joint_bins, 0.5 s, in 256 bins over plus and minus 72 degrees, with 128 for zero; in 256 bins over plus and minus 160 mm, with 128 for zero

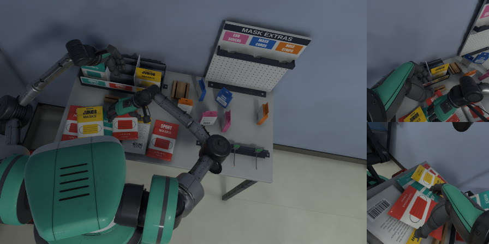R joints 76 36 -78 96 101 -66 -50, 438 -3 857, -4 0 -100, -21 98 1, 96, tips 15 -17 120, 21 111 121, 4 112 122, -13 112 119, -28 110 99. L joints 77 28 -43 103 61 -94 67, 530 20 1093, -14 -45 -88, -99 2 15, 21, tips 15 -29 124, 21 -65 125, 4 -65 125, -12 -65 122, -27 -67 109. Torso joints 232. Base. Camera -65 -170 2043, 41 -7 -91, 12 -98 13

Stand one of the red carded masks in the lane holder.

127 127 124 125 128 132 126 255 128 128 128 128 128 128 128 128 128 128 128 128 128 128 128 128 128 128 128 128 128 128 56 128 128 128 128 128 128 128 128 128 128 128 128 128 128 128 127 128 128 128
